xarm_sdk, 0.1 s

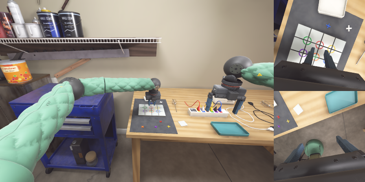R 675 -304 236, 0 0 -100, 0 -100 0, 110. L 954 38 64, 30 5 -95, 24 -97 2, 32. Camera 154 14 552, 89 16 -42, 18 -98 0
right.set_servo_cartesian([674.7, -303.6, 235.8, 180.0, 0.1, 0.0])
right.set_gripper_position(850)
left.set_servo_cartesian([954.2, 38.0, 63.8, 178.7, -17.5, 14.4])
left.set_gripper_position(248)

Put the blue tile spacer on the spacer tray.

right.set_servo_cartesian([675.0, -303.4, 235.5, 179.9, 0.1, 0.0])
left.set_servo_cartesian([990.2, 40.3, 73.2, 178.2, -13.9, 22.6])
